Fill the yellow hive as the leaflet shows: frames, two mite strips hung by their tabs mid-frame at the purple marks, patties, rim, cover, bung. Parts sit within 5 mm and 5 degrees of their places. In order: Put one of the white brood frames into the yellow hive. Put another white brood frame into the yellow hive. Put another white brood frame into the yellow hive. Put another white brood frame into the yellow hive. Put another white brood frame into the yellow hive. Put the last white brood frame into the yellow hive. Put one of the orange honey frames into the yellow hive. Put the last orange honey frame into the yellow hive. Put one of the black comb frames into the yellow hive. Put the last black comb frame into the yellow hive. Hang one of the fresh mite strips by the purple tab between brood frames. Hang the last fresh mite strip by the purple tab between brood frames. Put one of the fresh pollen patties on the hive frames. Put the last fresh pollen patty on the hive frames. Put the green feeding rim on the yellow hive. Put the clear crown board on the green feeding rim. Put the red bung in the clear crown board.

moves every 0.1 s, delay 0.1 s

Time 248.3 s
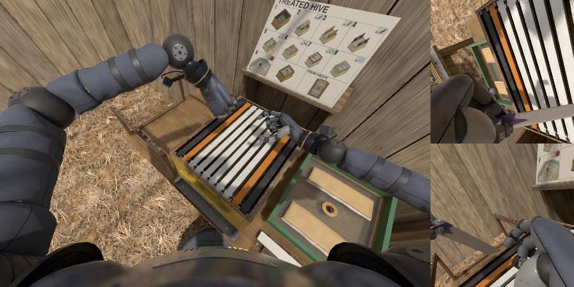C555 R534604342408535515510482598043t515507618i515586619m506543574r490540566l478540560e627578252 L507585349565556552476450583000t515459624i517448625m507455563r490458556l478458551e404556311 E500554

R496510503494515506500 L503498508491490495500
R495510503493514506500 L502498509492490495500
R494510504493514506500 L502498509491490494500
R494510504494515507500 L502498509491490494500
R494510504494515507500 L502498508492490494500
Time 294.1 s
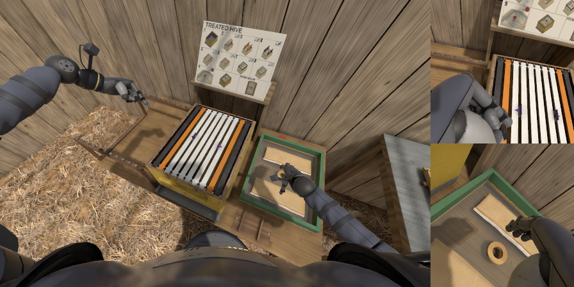C555 R578687326499600502530498596096t515479618i521615619m504615621r488616617l472613596e602614230 L425595366566571474492472404000t521456580i518452625m506457575r490460566l478461560e367560278 E500554

R511538489499509499500e483513498 L482490496498499505500
R508526493499506500500e489508500 L488493497499499504500
R505515496500503500500e493505500 L493497498499500503500
hold
R500501499500501500500 L499500500500500500500
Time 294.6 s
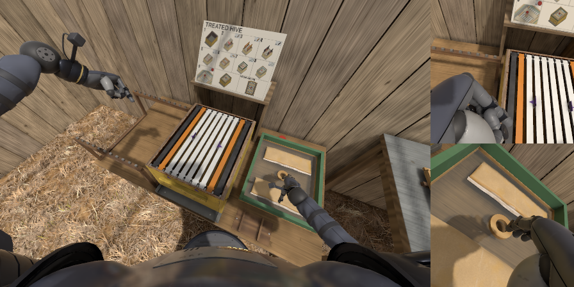C555 R583705321500600500542500591096t515479618i521615619m504615621r488615617l472613596e594620229 L416591363559576474496470405000t521456580i518452625m506457575r490460566l478461560e366557276 E500554

L500499500
hold
Re504497503
R500500501e514492510
Re521487515
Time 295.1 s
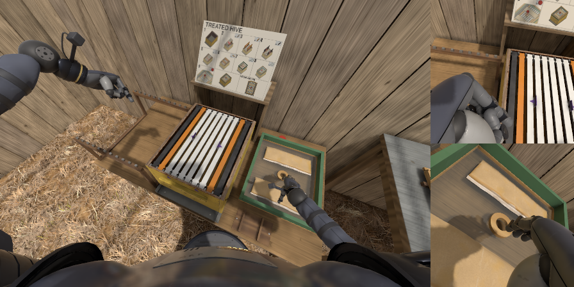C555 R583705320500600500543500590096t515479618i521615619m504615621r488615617l472613596e594620229 L416591363559576474496470405000t521456580i518452625m506457575r490460566l478461560e366557276 E500554

Re522485517
Re520485518
Re518485519
Re516485519
Re514485520
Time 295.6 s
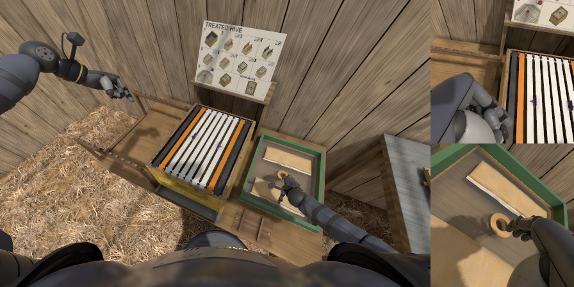C555 R583705321500600500543500590096t515479618i521615619m504615621r488615617l472613596e605613238 L416591363559576474496470405000t521456580i518452625m506457575r490460566l478461560e365557276 E500554

Re513486520
Re511486520
Re509487518 L500500500
hold
R501500499
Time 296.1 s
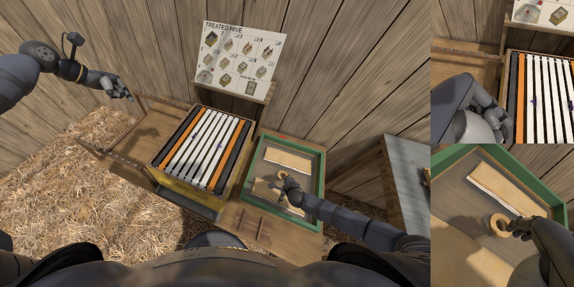C555 R583705321500600500543500590096t515479618i521615619m504615621r488615617l472613596e611605248 L416591363559576474496470405000t521456580i518452625m506457575r490460566l478461560e365557276 E500554

hold
hold
R499505500
R499511500
R500518500
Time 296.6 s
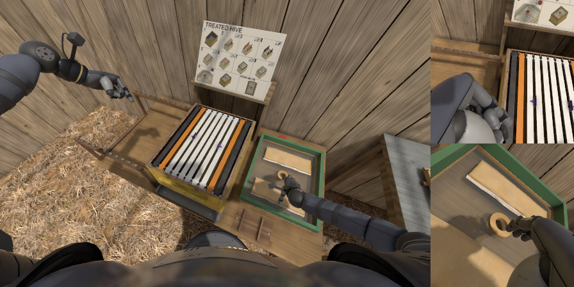C555 R584706320500600500543500590096t515479618i521615619m504615621r488616617l472613596e611605249 L416591363559576474496470405000t521456580i518452625m506457575r490460566l478461560e366557276 E500554

R501523501
R500525500e485513505
R500524500e485512506
R500521500
R500519500
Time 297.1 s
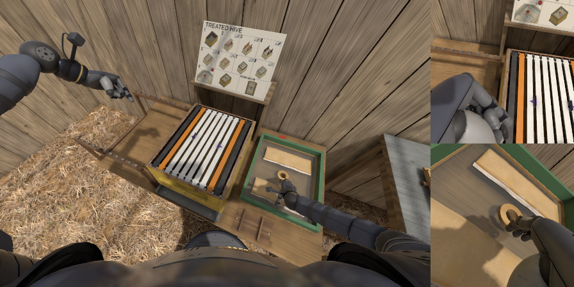C555 R584718321500600500543500590096t515479618i521615619m504615621r488615617l472613596e604612251 L416591363559576474496470405000t521456580i518452625m506457575r490460566l478461560e366557276 E500554

R500515500
R500511500
R500506500
hold
hold
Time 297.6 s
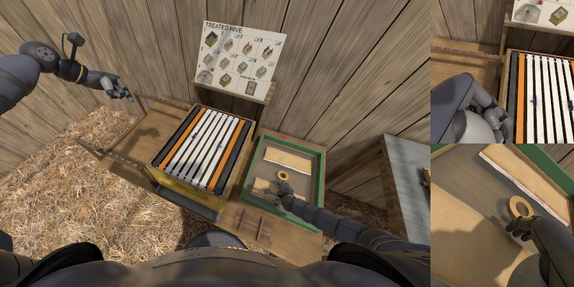C555 R584725321500600500543501590096t515479618i521615619m504615621r488615617l472613596e598616252 L416591363559576474496470405000t521456580i518452625m506457575r490460566l478461560e366557276 E500554

Rt500503502i500495503m500496503r500495503l500496503
Rt500504503i500494503m500495503r500494503
Ri500494504m500494503r500494503l500496503
Rt500505503i500495503m500494503r500495502l500495503
Rt500506503i500495503m500494502r500495502l500494504
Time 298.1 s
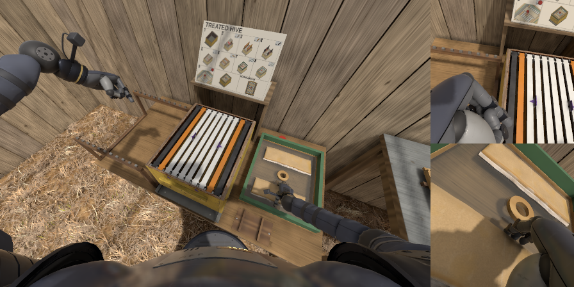C555 R584725321500600500543500590096t515483621i521609623m504610624r488609620l472608600e598616252 L416591363559576474496470405000t521456580i518452625m506457575r490460566l478461560e366557276 E500554

R500501499t500507503i500494502m500494501r500496501
Rt500506502m500494500r500494500
Rt500501500i500502499l500498501
Rm500495501r499500500l500497502
R500501499i500502499m500493501
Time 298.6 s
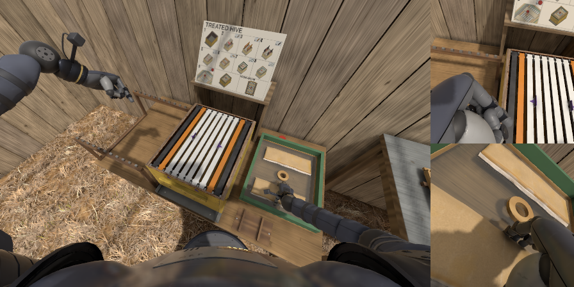C555 R584725321500600500543500590096t515487622i521605624m504605624r488603621l472602604e598616252 L416591363559576474496470405000t521456580i518452625m506457575r490460566l478461560e366557276 E500554

Ri500502500r500500501l500499500
Rt500505502m500499501l500499501
Rt500523505i500492502m500494501r500497501l500501499
Rt501541505i499482504m500489501r500496501l500502499
Rt502554500i499476504m500482501r500493501
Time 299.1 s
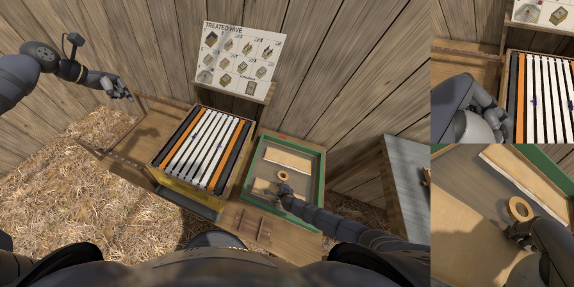C555 R584725321500600500543500591096t515491624i521604624m504604625r487604622l472599605e599616252 L416591363559576474496470405000t521456580i518452625m506457575r490460566l478461560e366557276 E500554

Rr501492502
Rt502550497i499475504m500479500r501491502l500498501
hold
Ri500475504
hold
R501499500
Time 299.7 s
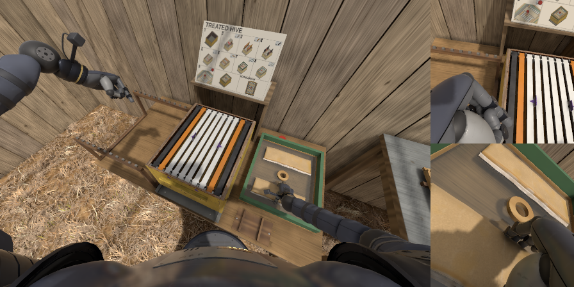C555 R584725321500600500542500591090t516497625i521603625m504602625r487603622l472598605e599616252 L416591363559576474496470405000t521456580i518452625m506457575r490460566l478461560e366557276 E500554

R501495500
R501487500
R500478501t499546497i499475504
R499470501
R499462501
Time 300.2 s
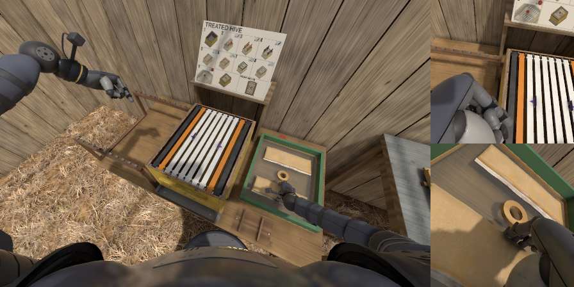C555 R584719320500600500543500590090t517497625i521603625m504602625r487602622l472598605e602613250 L416591363559576473496470405000t521456580i518452625m506457575r490460566l478461560e365557276 E500554

R499456502e525476499
R497453503e524474501
R494451504e521475502
R492451505t498546497i500475504m501481500e518477502
R491451506500499500500e515479504
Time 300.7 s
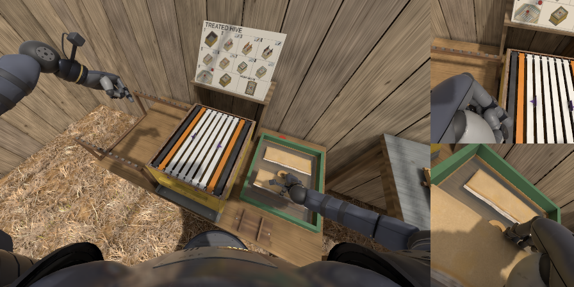C555 R582695322500600500543500590090t517497625i520603625m503602625r487602623l472598605e614601249 L416591363559576473496470405000t521456580i518452625m506457575r490460566l478461560e365557276 E500554

R490452508e512480505
R489452508e510482505
R488453508e508485506
R484455507500499500500t498546497m501480500e504490508
R478458508e500496511
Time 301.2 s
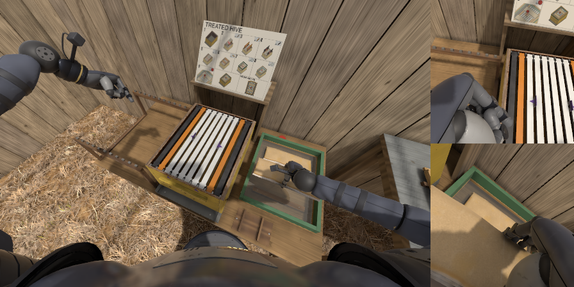C555 R576670326500600500542500591090t516497625i521603625m504602625r487602622l472598605e621591251 L416591363559576473496470405000t521456580i518452625m506457575r490460566l478461560e365557276 E500554

R470464509e493505516
R463471509
R457480508
R454488508
R452494507
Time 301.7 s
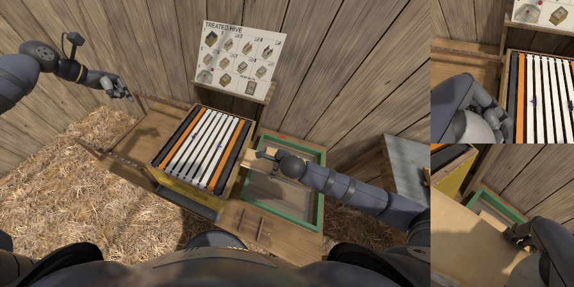C555 R557655330500600500541500591090t515497625i521602625m504602626r487602622l472598605e615595260 L416591363559576473496470405000t521456580i518452625m506457575r490460566l478461560e365557276 E500554

R452498507e465524526
R452500507500499500500
R452499507
R452499506
R452499506t499545497r500492501e457515522
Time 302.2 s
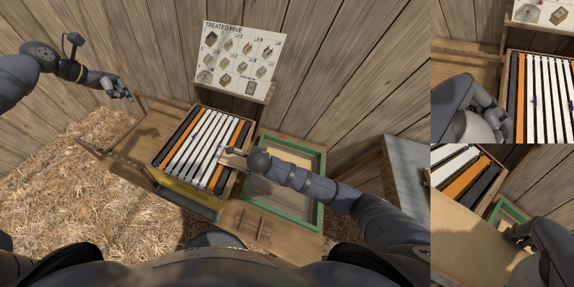C555 R532654334500600500541500591090t515497625i521602625m504602626r488602622l472598605e596609272 L416591363559576473496470405000t521456580i518452625m506457575r490460566l478461560e365557276 E500554

R452500506e457511521
R452500507e456509519
R452500507e455507517
R452499506e455504516
R452499506e454501514
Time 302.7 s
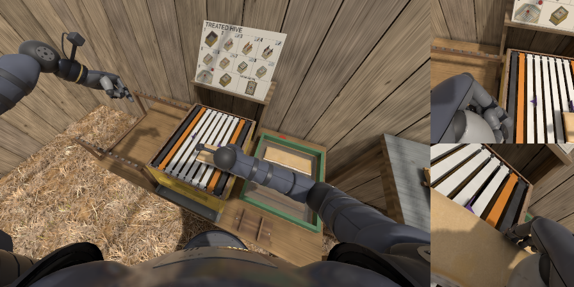C555 R506655338500600500541500591090t514496625i521602626m504601626r487602622l472598605e573615283 L416591363559576473496470405000t521456580i518452625m506457575r490460566l478461560e366557276 E500554

R452499506e454499512
R452499506e454497510
R453499506e455495508
R458501507t501545498r500492501e459491509
R464503507e467486513
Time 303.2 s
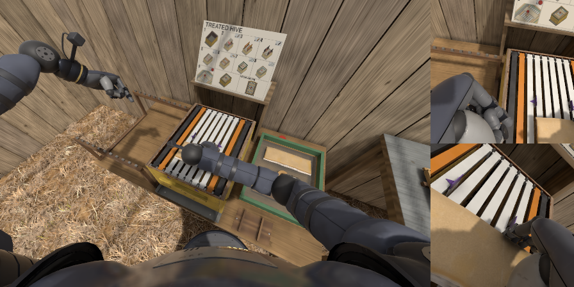C555 R480656341500600500541500591090t514496625i521602626m504601626r487602622l472598605e548614289 L416591363559576473496470405000t521456580i518452625m506457575r490460566l478461560e366557276 E500554

R473505508e475484514
R480506507e481485512
R487504505e488488509
R492502503e492492506
Re497496503
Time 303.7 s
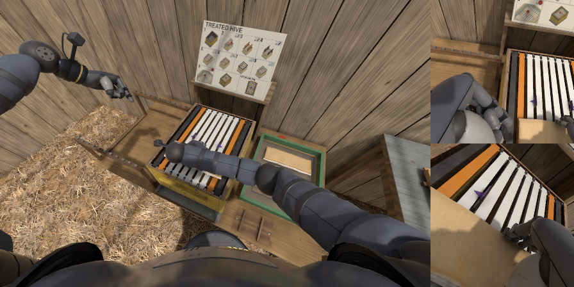C555 R468659345500600500541500591090t515496625i521602626m504601626r487601622l472598605e535607294 L416591363559576473496470405000t521456580i518452625m506457575r490460566l478461560e366557276 E500554

hold
hold
hold
R500501500501500501500
R499505500501500503500i499477503r501491501e503499502
R499508500501500503500e503498503
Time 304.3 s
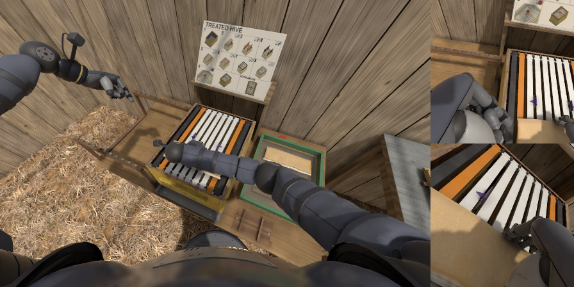C555 R468660345499600500541500591090t515496625i521602626m504601626r487601622l472598605e535606295 L416591363559576473496470405000t521456580i518452625m506457575r490460566l478461560e366557276 E500554

R500509501e501498503
R500508500501500501500e500497503
R500505500e500497503
R500502500e499498502
R500500499e499499501
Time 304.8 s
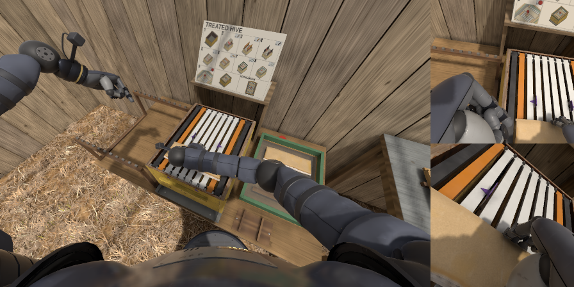C555 R467665345496600502541500591090t515495625i521601626m504601626r487601622l472598605e535605296 L416591363559576473496470405000t521456580i518452625m506457575r490460566l478461560e366557276 E500554

Re500500501
hold
R500501499t500534500i500483503m500486500r500493501
Rt500511502i500494502m500495501r500498501
Rt500499500i500501500m500501500r500501500l500501500
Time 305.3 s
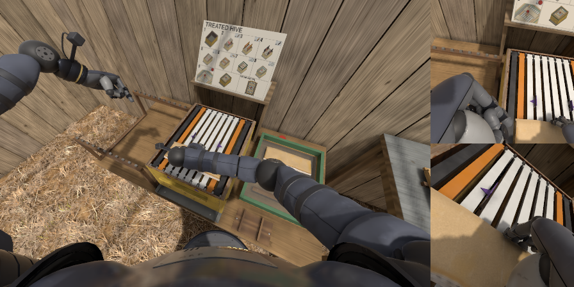C555 R467665345496600503541499591090t515495625i521601626m504601626r487601622l472598605e535605297 L416591363559576473496470405000t521456580i518452625m506457575r490460566l478461560e366557276 E500554

Rt500499500i500501500m500502500r500502500l500502499
Rt500499500i500502499m500503500r500503500l500503499
Rt500499500i500503499m500503500r500504499l500504498
Rt500491496i500512494m500509496r500509496l500509494
Rt500489495i500513493r500507496
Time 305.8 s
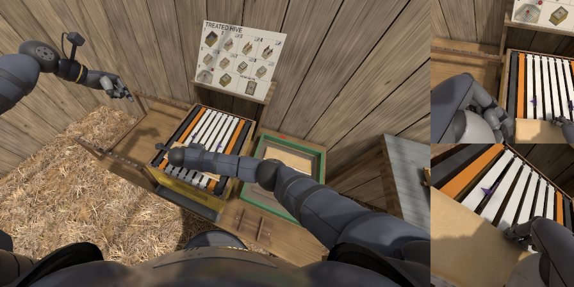C555 R467665345496600502541499591096t515490624i521605624m504605626r487606622l472601604e535605297 L416591363559576474496470405000t521456580i518452625m506457575r490460566l478461560e366557276 E500554

Rt500492496i500508495l500506496
Rt500498498i500502498m500501499l499506496
R501498501t500498498i500501498m500502498r500503499l499506496
R501493501i500502498m500502499e501493506
R501486500t500498499i500503497e503488511
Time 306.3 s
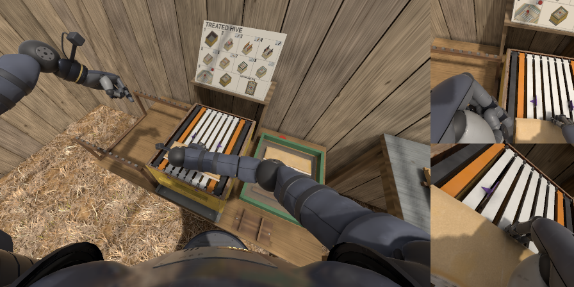C555 R467665345496600502541500591096t515481619i521611622m504613621r487613618l472611598e535605297 L416591363559576473496470405000t521456580i518452625m506457575r490460566l478461560e366557276 E500554

R503475500i501504497e507487513
R508468501i501504497e513490511
R521471504i500504497e523496507
R535479507i500504497
R546489509i500504497
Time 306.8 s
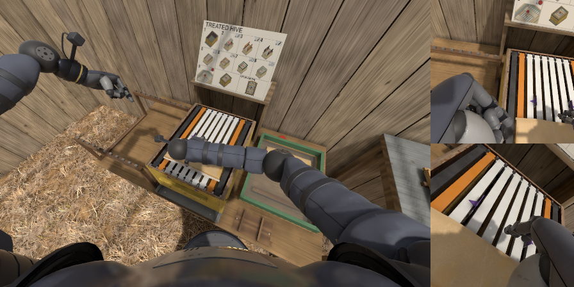C555 R471652346496600502541500591096t515479618i521611622m504615621r487615617l472612597e542600302 L416591363559576473496470405000t521456580i518452625m506457575r490460566l478461560e366557276 E500554

R551496510i500504497
R553499511i500504497e548496498
R553499510i500504497e547493496
R552498510i501504497e546492493
R552499510i501503497e544492491
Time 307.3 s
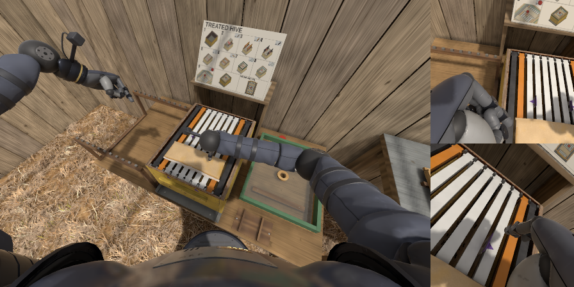C555 R498649351496600502541500591096t515479618i520611622m504615621r487615617l472612597e567599302 L416591363559576473496470405000t521456580i518452625m506457575r490460566l478461560e366557276 E500554

R553499511e543491489
R553499511i500502498e541489487
R553498510e539488485
R553498510e537487484
R552499510e534487484
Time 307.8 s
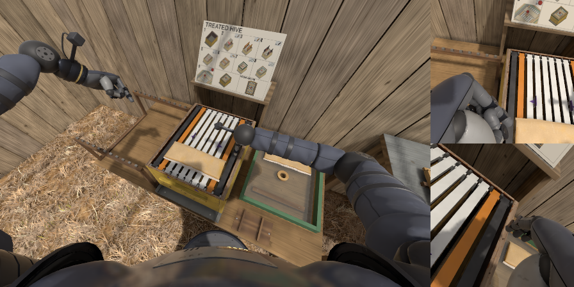C555 R526648357496600502541500591096t515479618i521615619m504615621r487615617l472612597e590593295 L416591363559576473496470405000t521456580i518452625m506457575r490460566l478461560e366557276 E500554

R552500511e531487483
R553500512e528487483
R553501512e524487484
R552502512499500499500e521487485
R552503512e518488487
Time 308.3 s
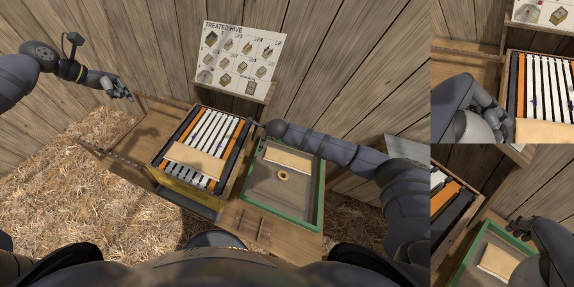C555 R554648363496600502541500591096t515479618i521615619m504615621r487615617l472612597e606586286 L416591363559576474496470405000t521456580i518452625m506457575r490460566l478461560e365557276 E500554

R551504513500500499500e515490488
R551505514e512491490
R551506514500500499500
R552506514
R551506514500500499500
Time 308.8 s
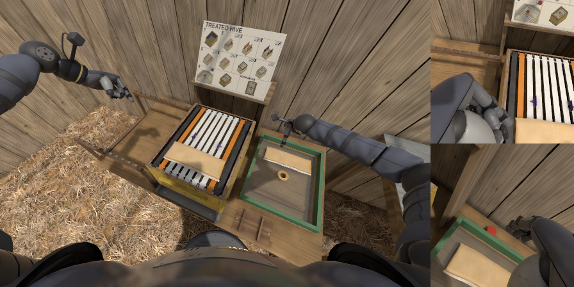C555 R582651371498600501540500592096t515479618i521615619m504615621r487615617l472612597e613581280 L416591363559576474496470405000t521456580i518452625m506457575r490460566l478461560e366557276 E500554

R550507515500499499500
R546507514500499499500
R541506512500500499500
R530504509500500499500
R518502505
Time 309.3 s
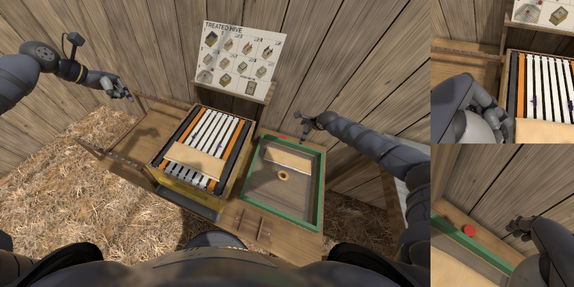C555 R608655378499600500539501592096t515479618i521615619m504615621r487615617l472612597e614580281 L416591363559576474496470405000t521456580i518452625m506457575r490460566l478461560e365557276 E500554

R508500502
hold
hold
R500500500
hold
R500503500 L500503500
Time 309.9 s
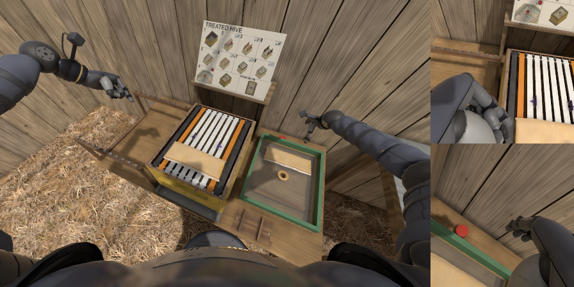C555 R613655380499600500539500592096t515479618i521615619m504615621r487615617l472612597e613580282 L416591363559576474496470405000t521456580i518452625m506457575r490460566l478461560e366557276 E500554

R500508500e501505501 L500508500e500506500
R500514500e501511501 L500514500e500513500
R500518500e501518500 L500518500e500518500
R500522500e499521500 L500522500e500521500
R500526500e498523501 L500526500e500522499
